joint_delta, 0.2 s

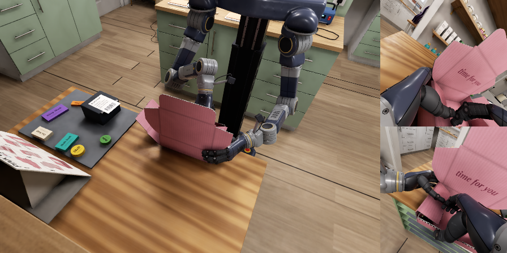R joints 15 34 -55 112 14 -93 50, 446 13 929, -2 26 -97, 100 9 0, 59, tips 15 10 125, 21 83 125, 4 84 125, -12 84 122, -27 86 109. L joints 56 16 -63 91 84 -40 15, 541 49 939, 14 -98 -16, -99 -14 -1, 83, tips 13 1 125, 21 -96 126, 4 -97 125, -13 -97 121, -27 -96 106. Torso joints 566. Base. Camera 1065 196 1609, -62 -27 -73, -44 90 4

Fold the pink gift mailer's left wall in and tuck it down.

R509473490483488527490499t501501500i500499500m500500500r500500500l500500500 L499498501496508501489499t499500500i500500500m500501500r500500500l500498499 B500500500
